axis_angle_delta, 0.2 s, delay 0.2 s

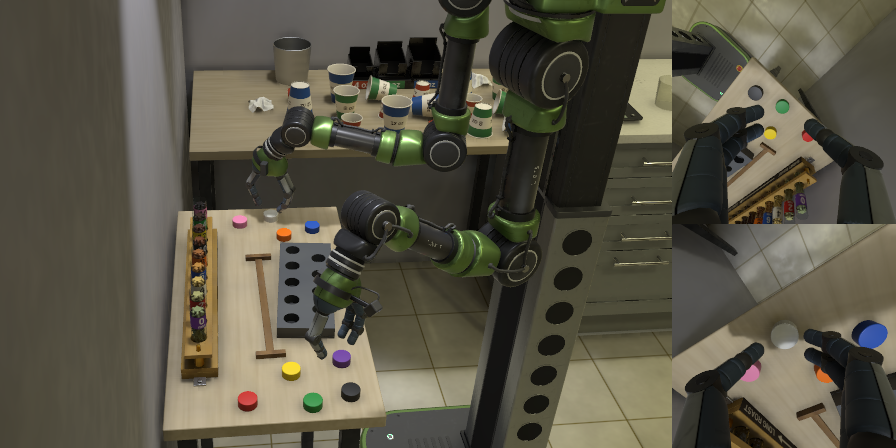R 478 -326 928, 0 0 -100, -91 42 1, 44, tips 0 -31 145, 12 30 147, -12 30 146. L 413 364 1070, -1 -1 -100, 78 62 -1, 44, tips 0 31 145, 12 -30 147, -12 -30 147. Base. Camera 591 1386 1984, -14 -83 -54, -99 13 4

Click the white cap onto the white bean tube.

right position: 0.0 0.0 -1.2; rotation: -0.90 -0.44 0.00 0.5; gripper: 4.4; thumb: 0.0 0.0 0.0; index: 0.0 0.0 0.0; middle: 0.0 0.0 0.0
left position: 0.0 0.0 0.0; gripper: 4.4; thumb: 0.0 0.0 0.0; index: 0.0 0.0 0.0; middle: 0.0 0.0 0.0
base: 0.0 0.0 0.0
